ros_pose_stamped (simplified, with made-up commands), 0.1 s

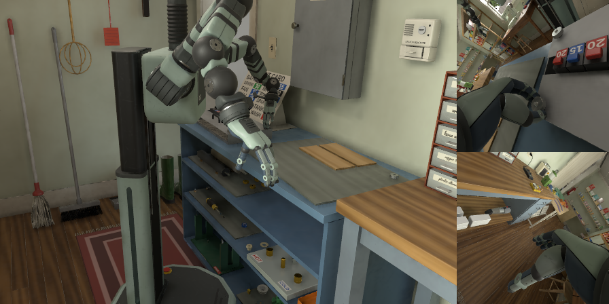R 344 -537 248, 0 0 -100, 77 -64 0, 81, tips 13 -10 103, 18 89 104, 3 90 105, -11 90 102. L 348 490 65, 1 -1 -100, 6 100 -1, 22, tips 12 -21 105, 20 -57 105, 5 -55 106, -8 -36 47. Base. Camera 372 -1307 566, -11 94 -33, 99 12 1
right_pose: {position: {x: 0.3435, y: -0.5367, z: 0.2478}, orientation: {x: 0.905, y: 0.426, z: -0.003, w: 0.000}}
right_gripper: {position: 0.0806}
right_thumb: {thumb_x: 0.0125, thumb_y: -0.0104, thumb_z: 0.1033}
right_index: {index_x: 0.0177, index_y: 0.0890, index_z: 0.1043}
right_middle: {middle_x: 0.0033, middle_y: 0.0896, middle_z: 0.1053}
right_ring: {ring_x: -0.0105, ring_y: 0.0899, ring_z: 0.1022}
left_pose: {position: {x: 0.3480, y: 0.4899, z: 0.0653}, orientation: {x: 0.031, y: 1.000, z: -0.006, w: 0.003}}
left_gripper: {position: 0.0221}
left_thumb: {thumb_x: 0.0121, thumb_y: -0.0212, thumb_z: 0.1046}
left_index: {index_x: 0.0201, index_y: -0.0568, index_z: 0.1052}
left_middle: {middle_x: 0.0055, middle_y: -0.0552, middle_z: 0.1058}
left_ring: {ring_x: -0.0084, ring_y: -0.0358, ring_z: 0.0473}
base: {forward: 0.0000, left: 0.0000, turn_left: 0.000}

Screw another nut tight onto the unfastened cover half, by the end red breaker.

right_pose: {position: {x: 0.3424, y: -0.5370, z: 0.2481}, orientation: {x: 0.905, y: 0.426, z: -0.002, w: 0.000}}
left_pose: {position: {x: 0.3465, y: 0.4903, z: 0.0661}, orientation: {x: -0.106, y: 0.994, z: -0.006, w: 0.003}}
left_thumb: {thumb_x: 0.0129, thumb_y: -0.0214, thumb_z: 0.1043}
left_index: {index_x: 0.0199, index_y: -0.0572, index_z: 0.1048}
left_middle: {middle_x: 0.0055, middle_y: -0.0549, middle_z: 0.1051}
left_ring: {ring_x: -0.0084, ring_y: -0.0358, ring_z: 0.0472}
